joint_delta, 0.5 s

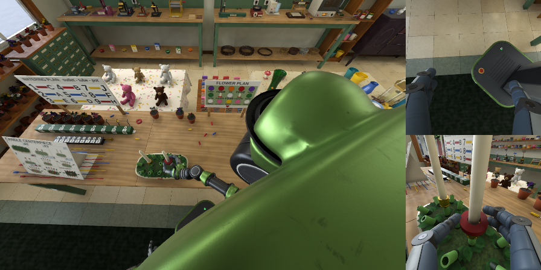R joints -13 -25 98 79 -29 5, 485 -109 986, 95 3 -31, 8 -98 16, 41, tips 0 -30 146, 12 25 146, -12 30 147. L joints 67 -12 53 1 -87 -40, 160 232 705, 30 -34 -89, -78 -62 -3, 126, tips 0 75 145, 12 -74 147, -12 -74 147. Torso joints 816. Base. Head -42 57. Camera 98 -61 1811, 40 -35 -85, -67 -75 0

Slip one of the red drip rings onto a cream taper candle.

R500505481522502475485t500504500i500500500m500493499 B500500500
